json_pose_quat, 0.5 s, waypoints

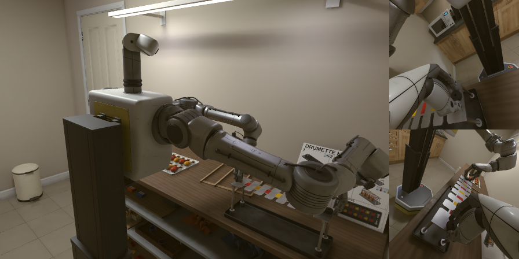R 448 -611 176, 0 0 -100, 0 100 0, 24, tips 15 30 134, 26 70 136, 7 70 136, -10 43 71. L 447 -240 177, 0 0 -100, 96 28 0, 24, tips 15 -30 134, 25 -71 135, 7 -70 135, -11 -46 60. Base. Camera -482 -765 691, 73 63 -27, 66 -75 2
{"right": {"position": [0.448, -0.611, 0.176], "rotation": [0.000, 0.000, 1.000, 0.001], "gripper": 0.024, "thumb": [0.015, 0.030, 0.134], "index": [0.026, 0.070, 0.136], "middle": [0.007, 0.070, 0.136], "ring": [-0.010, 0.043, 0.071]}, "left": {"position": [0.447, -0.240, 0.177], "rotation": [0.001, 0.600, 0.800, 0.000], "gripper": 0.024, "thumb": [0.015, -0.030, 0.134], "index": [0.025, -0.071, 0.135], "middle": [0.007, -0.070, 0.135], "ring": [-0.011, -0.046, 0.060]}, "base": [0.000, 0.000, 0.000]}

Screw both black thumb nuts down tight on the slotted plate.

{"right": {"position": [0.447, -0.609, 0.176], "rotation": [-0.003, 0.337, 0.941, 0.001], "gripper": 0.006, "thumb": [0.015, 0.039, 0.132], "index": [0.025, 0.065, 0.134], "middle": [0.006, 0.065, 0.133], "ring": [-0.010, 0.043, 0.066]}, "left": {"position": [0.446, -0.238, 0.177], "rotation": [0.003, 0.314, 0.949, 0.006], "gripper": 0.033, "thumb": [0.014, -0.025, 0.134], "index": [0.025, -0.075, 0.135], "middle": [0.007, -0.075, 0.135], "ring": [-0.011, -0.045, 0.065]}}
